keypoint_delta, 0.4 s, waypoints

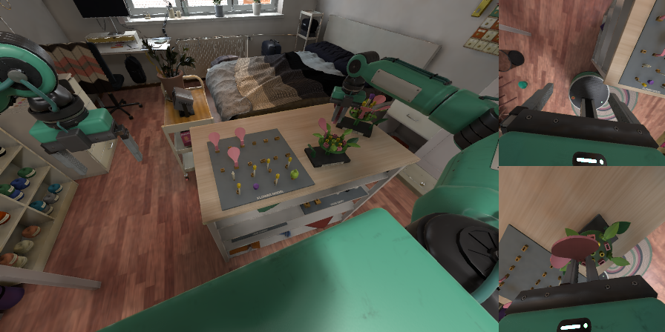R 377 409 614, -1 100 -1, 93 1 -36, 14. L -330 300 264, 0 100 0, 93 0 36, 110. Base. Camera 1443, 1 76 65, 100 -1 0

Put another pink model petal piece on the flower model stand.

R527542494507501502497501502 L499500500501500500501501500 B500500500
